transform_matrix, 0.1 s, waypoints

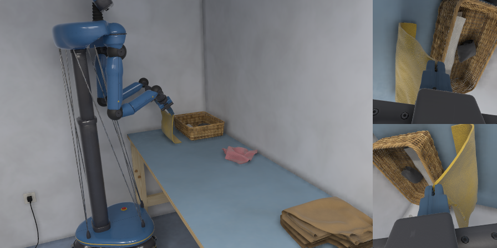R 448 -94 234, 54 26 -80, -84 22 -50, 3. L 461 182 234, 53 -2 -85, 85 -5 53, 3. Base. Camera -343 -2194 788, 38 88 -28, 91 -41 -5
right matrix: -0.045 -0.839 0.543 0.448 -0.940 0.220 0.261 -0.094 -0.338 -0.498 -0.798 0.234; gripper: 0.003
left matrix: 0.049 0.848 0.528 0.461 0.999 -0.046 -0.020 0.182 0.007 0.528 -0.849 0.234; gripper: 0.003
base: 0.000 0.000 0.000

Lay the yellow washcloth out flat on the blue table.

right matrix: -0.044 -0.863 0.503 0.417 -0.944 0.201 0.261 -0.093 -0.326 -0.463 -0.824 0.204; gripper: 0.000
left matrix: 0.044 0.835 0.548 0.430 0.999 -0.039 -0.021 0.184 0.004 0.549 -0.836 0.203; gripper: 0.000
